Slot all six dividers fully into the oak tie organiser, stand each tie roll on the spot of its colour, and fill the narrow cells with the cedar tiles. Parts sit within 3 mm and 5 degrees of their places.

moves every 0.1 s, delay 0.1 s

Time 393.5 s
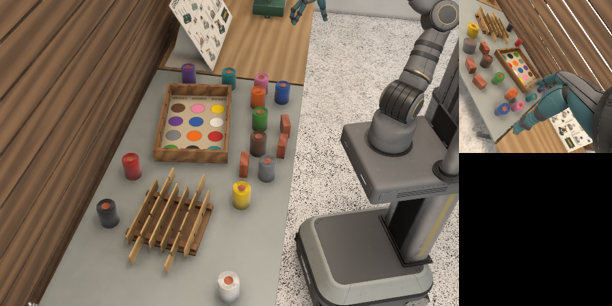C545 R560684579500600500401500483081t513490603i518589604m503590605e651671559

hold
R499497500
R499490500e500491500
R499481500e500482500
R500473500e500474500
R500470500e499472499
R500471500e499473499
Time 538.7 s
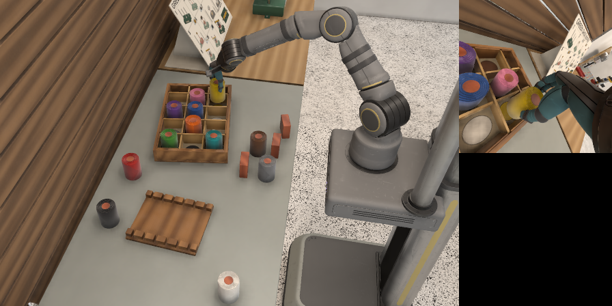C545 R488739568499600500462500592045t513511604i518569606m503569605e569659527

R500524500
R500517500
R500512500
R500507500
hold
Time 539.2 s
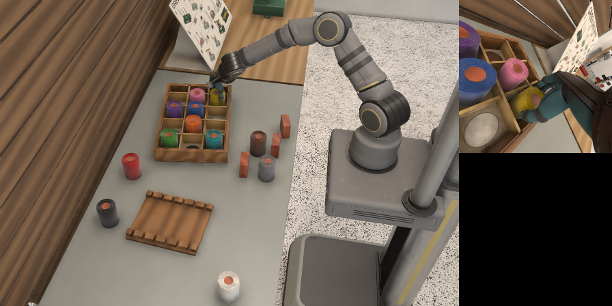C545 R488750568499600499462500592045t513511604i518569606m503569605e566662528

hold
R500501500t501513498i500492499m500495499
Rt500504500i500497500m500498500
Rt500499500i500501500m500501500
Rt500499500i500502500m500502500
Rt500498500i500502500m500502500
Rt500498500i500502500m500503500
Rt500494500i500505500m500505500
Rt500493500i500507500m500506500
Ri500505500
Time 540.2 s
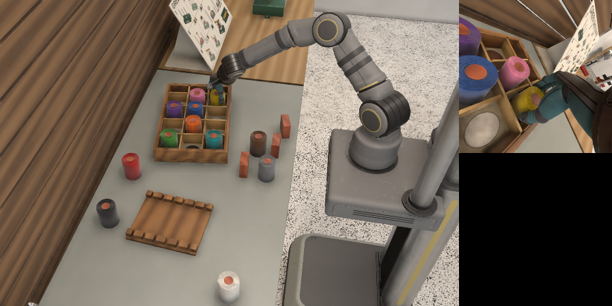C545 R488750568499600500462500592055t513506604i518574606m503574605e566663528

hold
R500498500
R500489500
R500479499
R501473492500499500500
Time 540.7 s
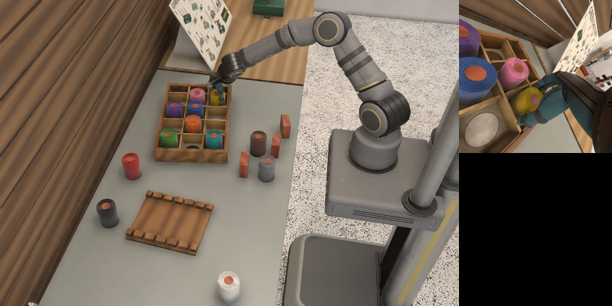C545 R488747568499600500462500592063t513501604i518577606m503577605e567661528

R501473481500496500500
R502476462500492500500
R503480445500489500500
R505485429500486500500
R506489421500485499500
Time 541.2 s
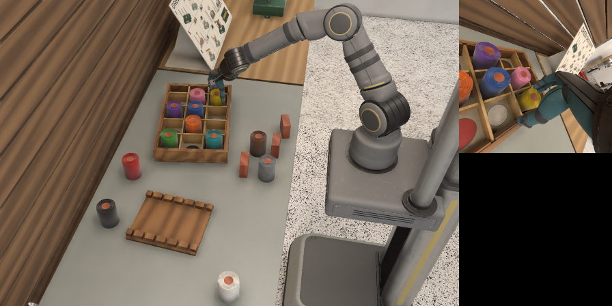C545 R489738554499600500453500588063t513501604i518577606m503577605e571654523

R506493418500483499500
R505495416500483499500
R505497416499483500500
R505498416499483500500
R506499417499483500500
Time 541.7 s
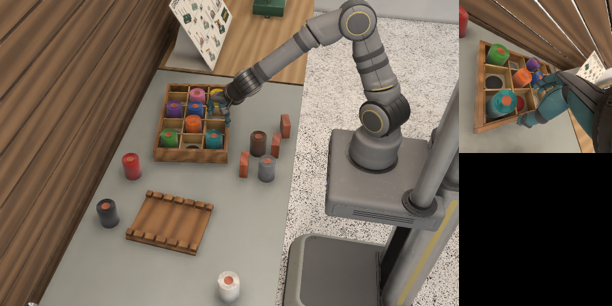C545 R491735515499600500431499572063t513501604i518577606m503577605e576644508

R506500417500483499500
R506501417500483499500
R505502416500483499500
R505503416499483500500
R505503416499483500500
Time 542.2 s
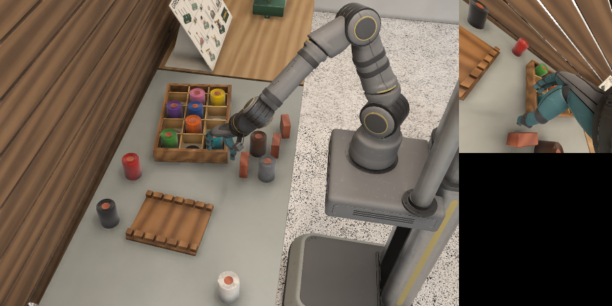C545 R493735482500600500416500554063t513501604i518577606m503577605e574643501

R506504417500483500500e474513488
R505504417500483500500
R505504417500484500500
R505505417499484500500
R506506417499483500500
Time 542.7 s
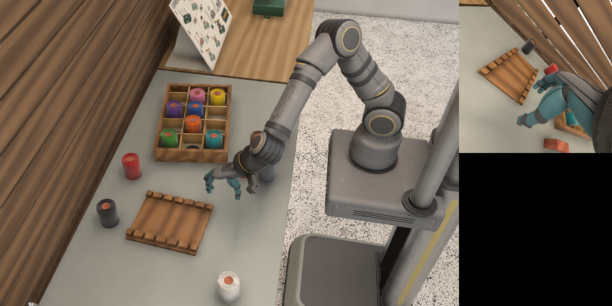C545 R495737442500600500405500530063t513501604i518577606m503577605e560651492

R506507417499483500500
R506507418500483500500
R505507420500484500500
R505508429500485500500
R504508438499487500500
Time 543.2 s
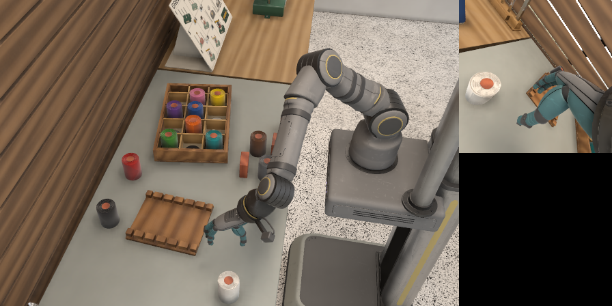C545 R497740410500600501400500508063t513501604i518577606m503577605e551660479

R503508454499490501500
R501508467499493501500
R501506482
R500503492
R500500498500499500500
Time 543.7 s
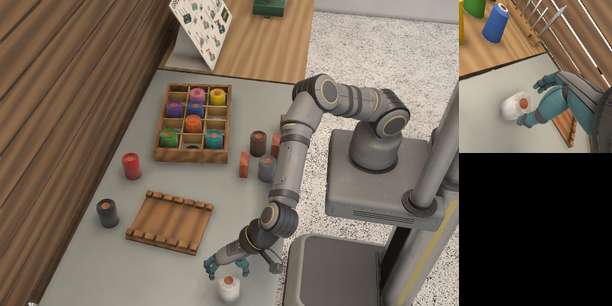C545 R498743392500600500400500496063t513501604i518577606m503577605e548670466

hold
hold
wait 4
R500499502
hold
hold
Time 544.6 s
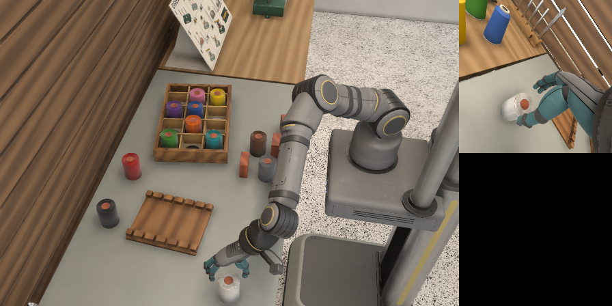C545 R498743392500600501400500495063t513501604i518577606m503577605e548670466

hold
R500510500
R501520500
R501526500
R501523501
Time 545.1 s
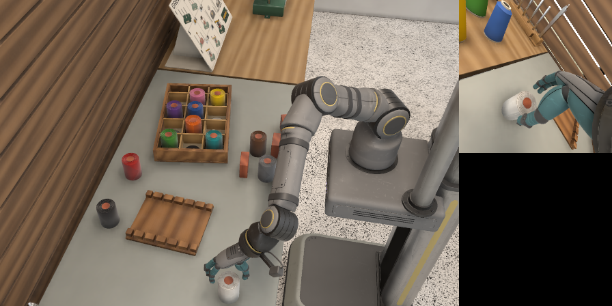C545 R498748392500600501400500495063t513501604i518577606m503577605e548672465

R500514501
R500507501
hold
hold
Rt500503500i500499500m501497500
Rt500505500i500496500m501495500
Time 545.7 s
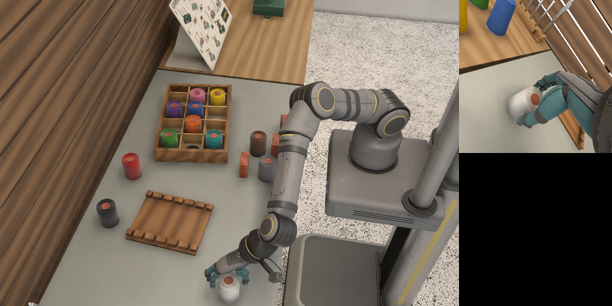C545 R498752393500600500400500495063t513502604i518577606m503577605e547673465

Rt500505500
Rt500505500i500496500m500495500
Rt500505500i500496500m500495500
Rt500505500i500496500m500495500
Rt500505500i500496500m500495500
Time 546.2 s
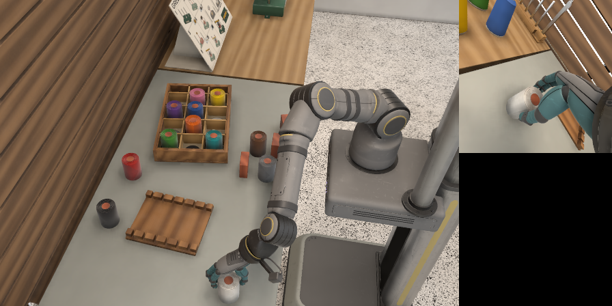C545 R498752393500600501400500495049t513509604i518571606m504569605e547673465

Rt500499500i500496500m499500500
Rt500499500i500496500m500501500
Rt500506500i500498500m500498500
Rt501514499i499495499m500495499
Rt501520498i499491499m500493499
R500499501t501517498
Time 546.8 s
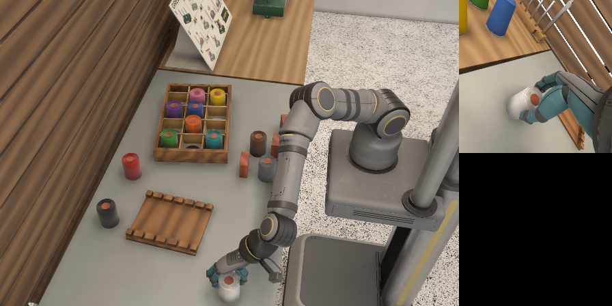C545 R498752393500600501400500495046t513510605i518569605m503568605e547673465

R500492502t501517498i500489499m500493499
R500485505499501500500
R499479516499503500500
R498479530500505500500
R496479548500507500500
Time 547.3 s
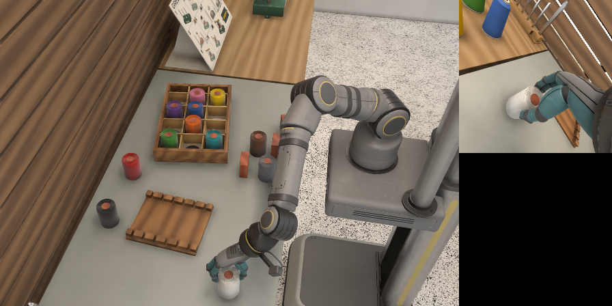C545 R498747395500600500400500497045t513510605i518569605m503568605e548671467

R495480562500510500500e509470541
R494481573500512500500
R494482577500512500500
R494484579501512499500
R494485581501513499500t500517497
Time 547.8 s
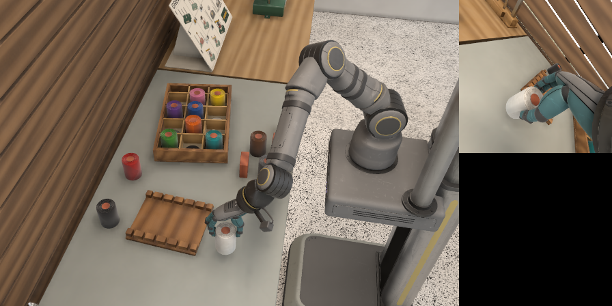C545 R496739423499600499401499512045t513510605i518569605m503568605e553657484

R494486581501513499500
R493487581500513500500
R493488581500513500500
R493488581500513500500
R494489581501513500500
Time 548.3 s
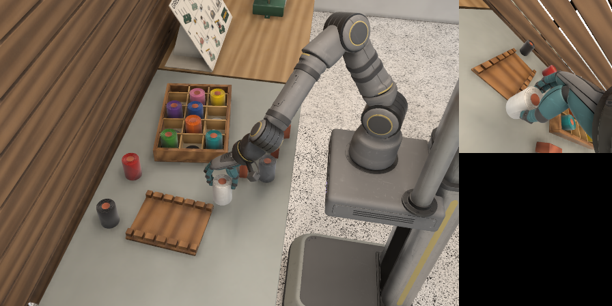C545 R493733462500600499405500532045t513510604i518569605m503568606e571644499

R494490581501513500500
R494491581501513500500
R493491581500513499500
R493492581500513500500
R493493581500513500500
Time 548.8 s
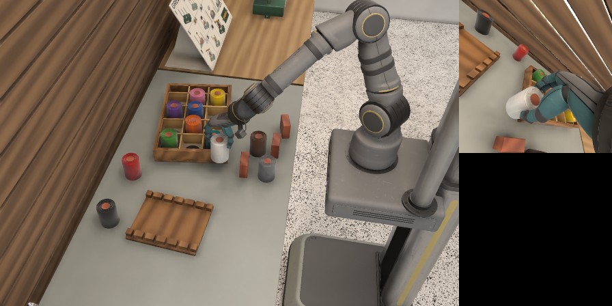C545 R491729497500600499413500550045t513511604i518569605m503568606e580641503

R494494581501513500500e504506522
R494495581500513500500
R494497580500513500500
R494499577500513500500
R495502569501511500500
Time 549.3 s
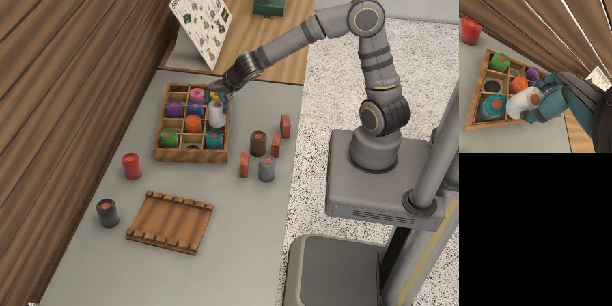C545 R488727531500600499425501566045t513511604i518569605m503568606e580645514

R495505559501510500500
R497509544501507500500
R498511530501505500500
R499509515
R499505506
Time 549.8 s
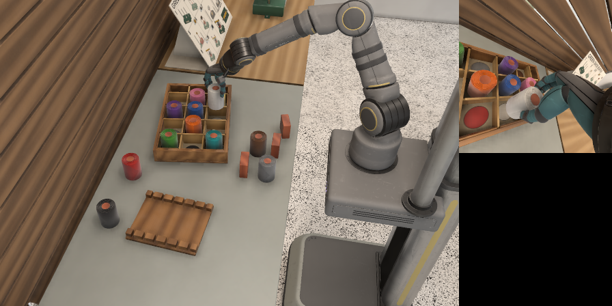C545 R487730550501600500432500573045t513511604i518569605m503568606e577650522

hold
hold
hold
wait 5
R501506500
R501512501500500499500
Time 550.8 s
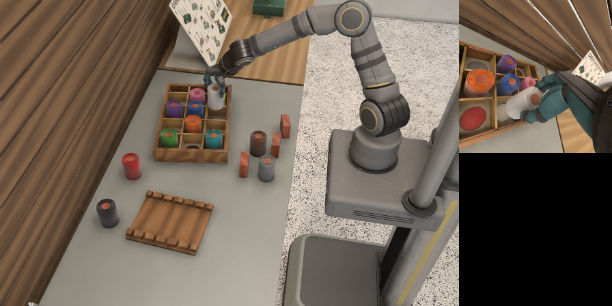C545 R487731550500600500432500573045t513511604i518569605m503568606e577650522

R501521501
R500526500
R499530499
R500531500
R500528500
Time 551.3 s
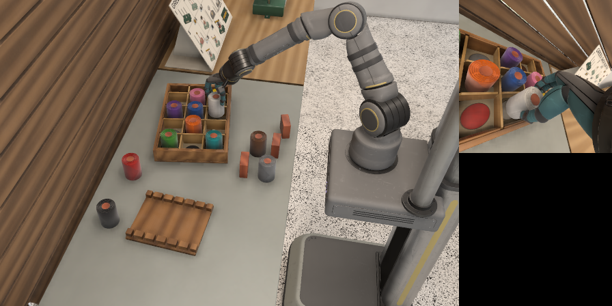C545 R487742551501600500432501573045t513511604i518569605m503568606e573654524

R500524500
R500517500
R500513500
hold
R500503500
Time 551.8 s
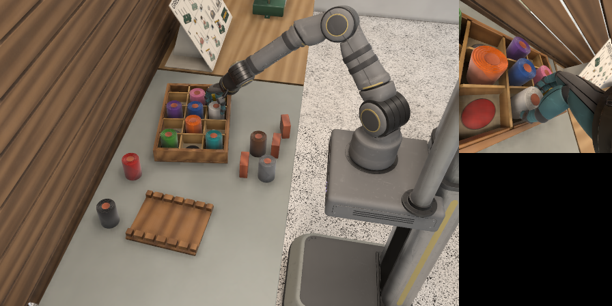C545 R487750550501600500432501573045t513510604i518569605m503568605e570657525

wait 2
Rt500509499i499495499m501496499
Rt500500501i499500500m500499500
Rt500499500i500501500m500501500
Rt500499500i500502500m500502500
Rt500499500i501502500m500503500
Rt500498500i500503500m500503500
Rt500492500i500507500m500508500
Rt500493500i500506500
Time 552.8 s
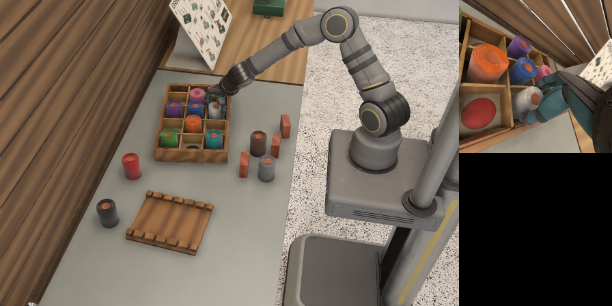C545 R487750551501600500432501573054t513506605i518573605m503573606e570657525

Rt500495500m500505500
hold
R500495500
R500485500
R502476497500502500500
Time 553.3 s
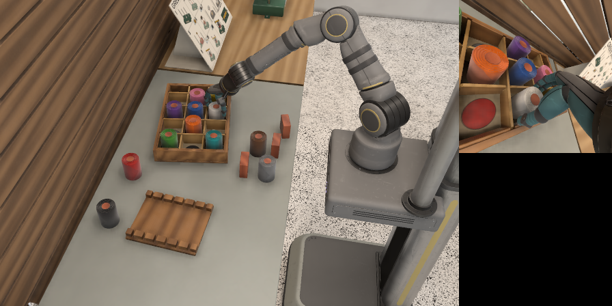C545 R487748551501600500432501573064t512501605i518577605m503577606e571656525

R506472491500504500500
R514474479500510500500
R524478464500516500500
R533484449499523500500
R541491438500528500500
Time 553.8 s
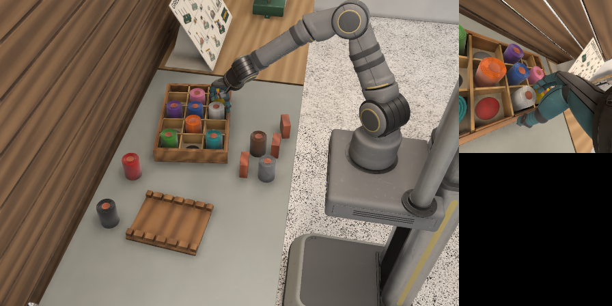C545 R493738542501600500442500582064t512501605i518577605m503577606e575650518

R545496433500531500500
R546501431500532500500
R546504431500532500500
R545507432500532500500
R543508436500529499500
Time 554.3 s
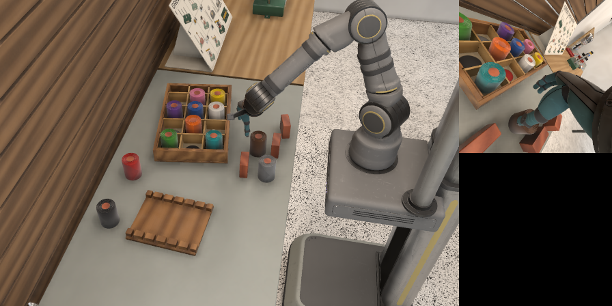C545 R513738511499600500489500599064t512501605i518577605m503577606e578642501

R538510443500526499500
R530511455500521499500
R522512467500516499500
R514511479499510499500
hold
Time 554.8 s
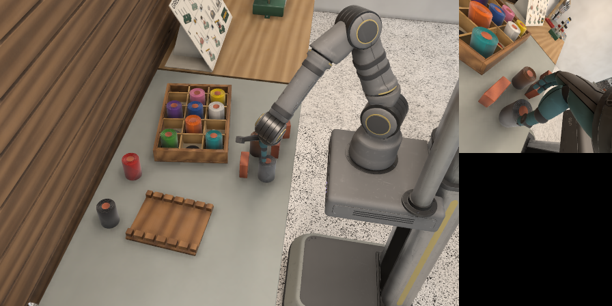C545 R526742492500600501519499598064t512501605i518577605m503577606e572643497

hold
hold
R500500500500500500500
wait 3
R500511500
R500521500
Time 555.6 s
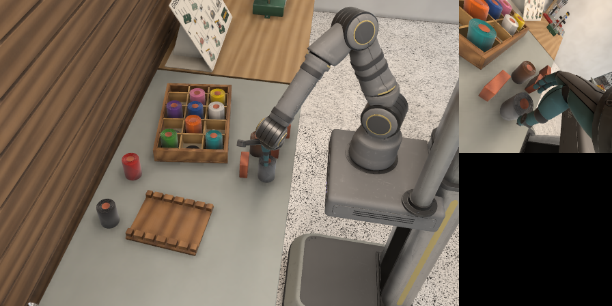C545 R526743491500600500520500598064t512501605i518577605m503577606e572644497

R499526500
R499522500
R500514500
hold
R500502500
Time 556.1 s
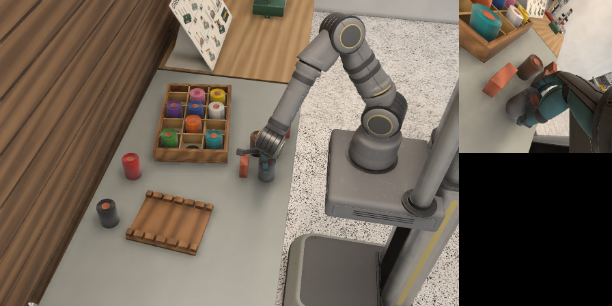C545 R526752491500600500520500598064t512501605i518577605m503577606e565648499

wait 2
Rt500502500i500497500m500497500
Rt500504500i500495500m500495500
Ri500495500
Rt500504500i500495500m500495500
Rt500504500i500495500m500495500
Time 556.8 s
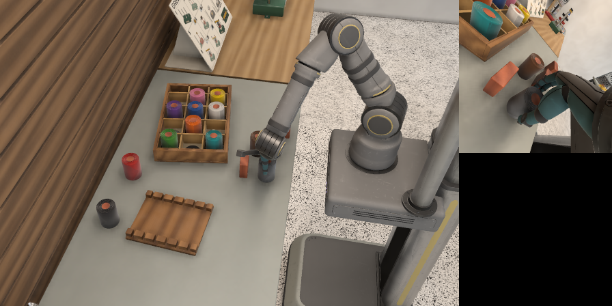C545 R526752490500600500520500598057t513504605i518573605m503573606e565648499

Ri500495500m500495500
Rt500504500i500495500m500495500
Rt500504500i500495500m500495500
Rt500499500i500501500m500494500
Rt500503500i500498500m500499500
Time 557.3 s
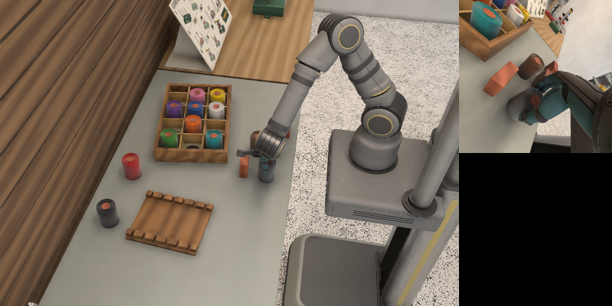C545 R526752491500600500520500598048t513506605i518568605m503566606e565648499

Rt501511499i500494499m500498499
Rt501518498i499489498m501497498
R500498501t501518498m501495498
R500489501t501518498i499488499m500493499
R498476501500499500500m500493499
R492460504500497500500e528483497
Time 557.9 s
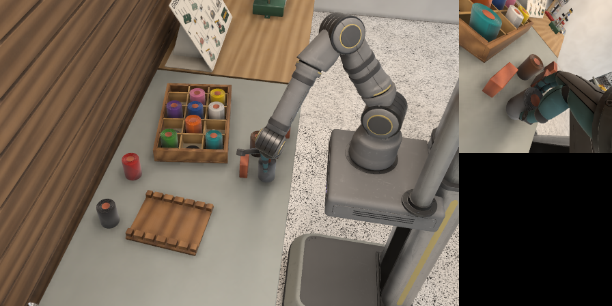C545 R526749491500600500520500598045t513508605i518567605m503566605e567647499

R484449509500493500500e534481496
R469445519500487500500
R455449526500480500500
R441458534500475500500
R434469538500471500500
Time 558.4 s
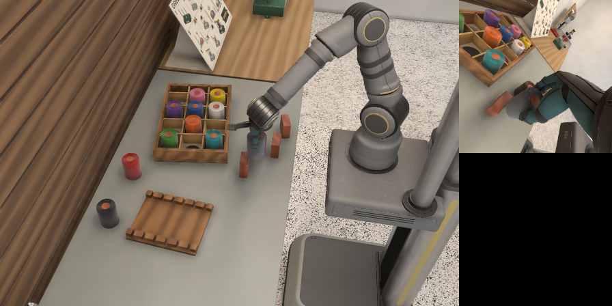C545 R512727499500600500499500600045t513508605i518566606m503566605e578641498

R429481541500470500500
R427489542500469500500
R426496543500468501500
R426502543500468501500
R427507542500468501500
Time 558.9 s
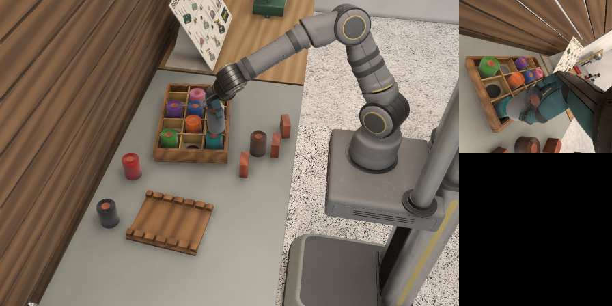C545 R484722515501600499459501591045t513508605i518566606m503566605e571646507

R429512540500469501500
R436515536500472502500t500518498
R446517531500476502500
R460519523501483502500
R472518516501488501500
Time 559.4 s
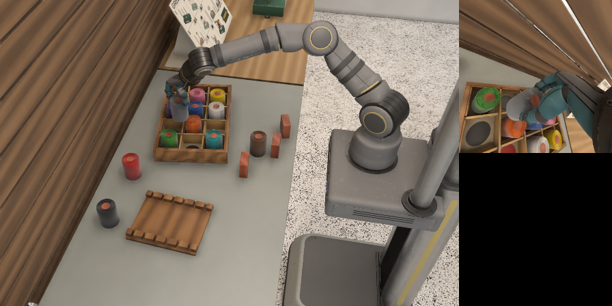C545 R456727532501600499424501565045t512508605i518566606m503566605e555667519

R485514508
hold
hold
hold
R499504500499500502500
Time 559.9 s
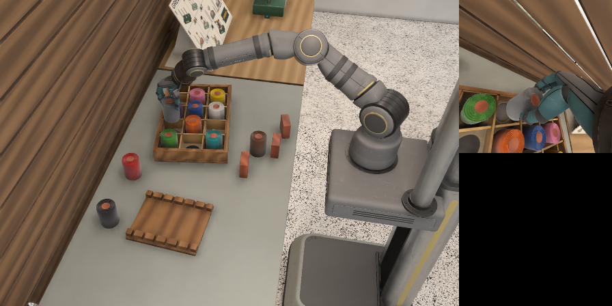C545 R452731534500600500421500561045t512508605i518566606m503566605e552672520

R498508500499500503500
R499516500499500503500
R500523500
R500530500
R500533500
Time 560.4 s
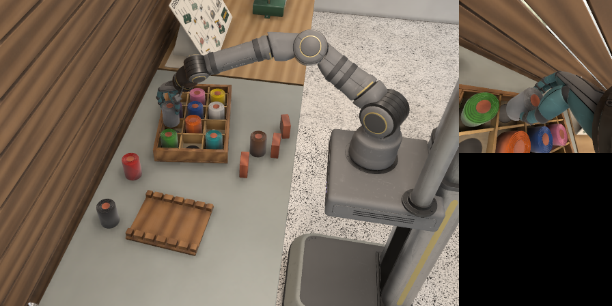C545 R451738534497600499421498561045t512508605i518566606m503566605e552673521

R500531500
R500527499
R500520499
R500514499
R500508500
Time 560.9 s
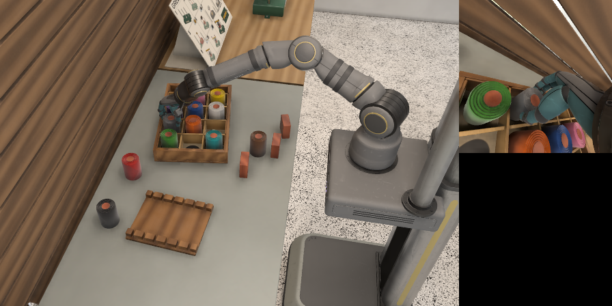C545 R451749534497600499421498561045t512508605i518566606m503566605e549678521

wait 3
Rt500509499i500494499m500497499
Rt500499500i500499500m500499500
Ri500501500m500501500
Rt500499500i500502500m500502500
Rt500499500i500503500m500503500
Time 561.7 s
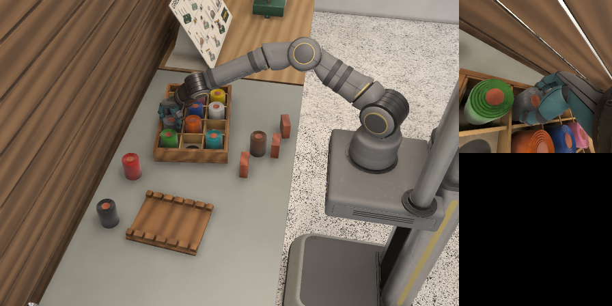C545 R451750534497600499421498561048t512506604i518567606m503567605e549678521

Rt500498500i500503500m500503500
Rt500492500i500509500m500509500
Rt501494500
Rt501497500
hold
